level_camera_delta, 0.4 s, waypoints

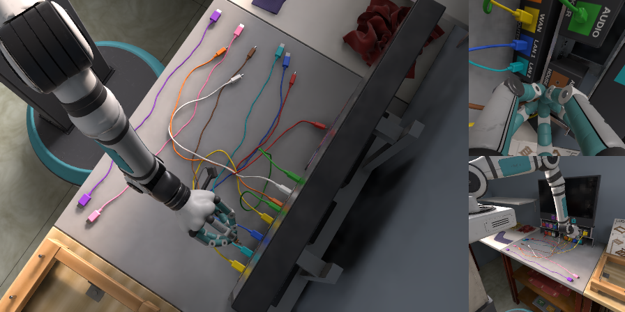R 0 1135 70, 71 50 -49, -1 -69 -72, 5, tips 0 -17 145, 2 -5 142, 4 6 143, -7 2 142, -18 -4 144. Base. Camera 1274, 1 98 22, 100 -1 0

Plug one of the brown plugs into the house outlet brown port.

R502500498501499501495t500513493i489508491m493489491r511492492l517494492 B500500500
